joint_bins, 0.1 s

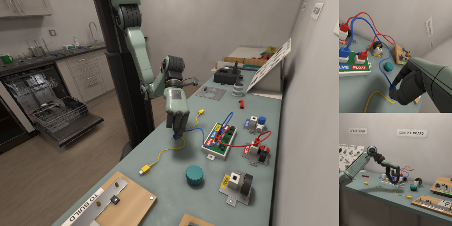R joints 1 17 117 -25 -90 11, 649 -95 80, 11 -24 -97, 89 -41 20, 5, tips 20 38 148, 21 71 150, 8 54 75, -13 52 67. Torso joints 612. Base. Camera 1008 -336 459, -72 42 -56, 54 84 -6

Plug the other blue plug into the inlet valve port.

122 124 134 126 128 146 0 128 128 128 128 128 128 128 128 128 128 128 128 128 128 128 128
